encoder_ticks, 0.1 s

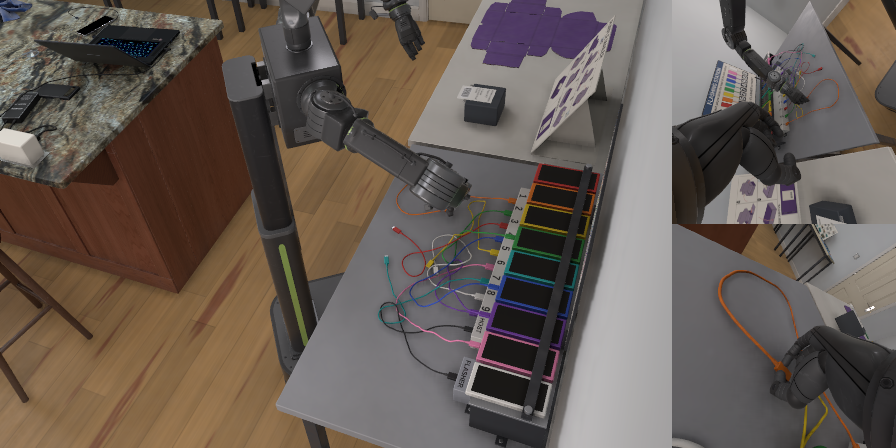R joints 74 55 -125 106 90 -12 -49, 386 -174 8, 14 -1 -99, 8 100 0, 3, tips 16 28 91, 15 48 92, 5 38 53, -8 35 48, -18 34 43. L joints 99 76 -94 130 112 -54 -59, 401 180 316, 34 -6 -94, 18 98 0, 15, tips 14 -20 91, 14 -59 92, 6 -37 62, -8 -34 56, -17 -33 50. Torso joints 859. Base. Camera -87 -1458 1370, 8 70 -71, 97 -22 -11
2891,2674,622,3255,3075,1909,1487,3,16,28,91,15,48,92,5,38,53,-8,35,48,-18,34,43,3171,2914,980,3525,3323,1433,1379,15,14,-20,91,14,-59,92,6,-37,62,-8,-34,56,-17,-33,50,859,0,0,2048

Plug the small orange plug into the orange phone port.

2929,2718,654,3311,2968,1864,1629,0,19,52,73,21,26,73,5,38,52,-8,35,47,-18,34,43,3172,2915,980,3525,3323,1433,1379,15,14,-20,91,14,-59,91,6,-37,62,-8,-34,55,-18,-33,50,859,0,0,2048
